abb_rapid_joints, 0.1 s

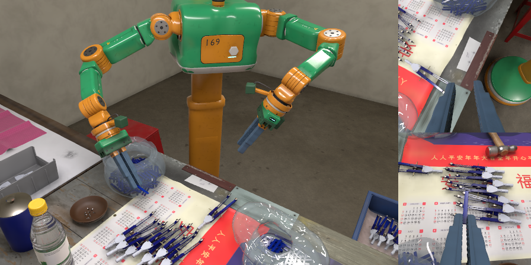R joints 9 68 -23 88 -82 44 -47, 421 -292 858, 52 40 -75, 61 -79 0, 5. L joints 87 30 -101 86 -66 59 -58, 370 8 912, -13 -48 -87, -97 25 0, 25. Torso joints 813. Camera 1067 -247 1412, -83 16 -53, 18 98 1
T_ROB_R: MoveAbsJ [8.8,68.3,-23.0,87.5,-81.8,43.7,-47.5], vmax, fine, tool0;
T_ROB_R: g_MoveTo 5.3;
T_ROB_L: MoveAbsJ [86.9,29.9,-101.2,86.0,-66.0,58.7,-57.7], vmax, fine, tool0;
T_ROB_L: g_MoveTo 25.3;
Set_torso [813.4];

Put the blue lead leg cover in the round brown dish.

T_ROB_R: MoveAbsJ [-2.4,71.6,-17.7,81.9,-73.8,35.8,-51.4], vmax, fine, tool0;
T_ROB_R: g_MoveTo 4.6;
T_ROB_L: MoveAbsJ [86.9,30.0,-101.2,86.1,-66.0,58.8,-57.7], vmax, fine, tool0;
